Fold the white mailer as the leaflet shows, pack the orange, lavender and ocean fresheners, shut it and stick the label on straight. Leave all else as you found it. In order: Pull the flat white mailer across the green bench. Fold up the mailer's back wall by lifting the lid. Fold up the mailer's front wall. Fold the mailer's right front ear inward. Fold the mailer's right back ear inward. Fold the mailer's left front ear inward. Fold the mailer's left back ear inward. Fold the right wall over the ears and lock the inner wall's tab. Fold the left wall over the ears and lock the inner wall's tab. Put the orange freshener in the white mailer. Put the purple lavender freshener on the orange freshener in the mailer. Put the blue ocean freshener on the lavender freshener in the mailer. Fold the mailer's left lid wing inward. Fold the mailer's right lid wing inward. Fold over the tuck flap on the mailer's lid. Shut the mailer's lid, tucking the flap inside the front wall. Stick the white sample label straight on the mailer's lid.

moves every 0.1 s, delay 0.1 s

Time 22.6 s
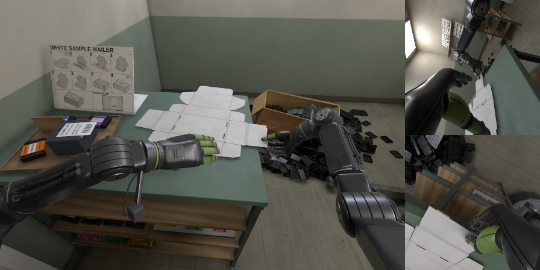C542 R560623379408526530525597493000t516541624i522553625m505553625r487553622l472551609e585594295 L491592329519576563403525499096t515512623i521394624m504394625r487393622l472396602e391586285 E501542

B486519480
hold
Rt503531484l502500500
hold
R500500499
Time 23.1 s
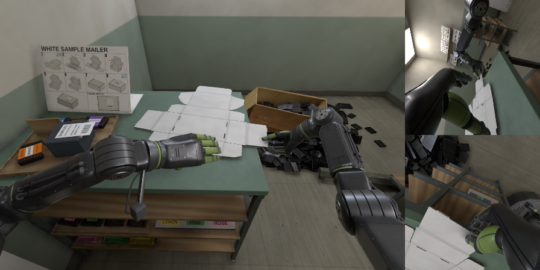C542 R560624379408526530525597492000t516541624i522553625m505553625r487553622l473551609e582593292 L492592329518576562403524499096t515512623i521394624m504394625r487393622l472396602e390586285 E501542

hold
hold
L499499498
hold
hold
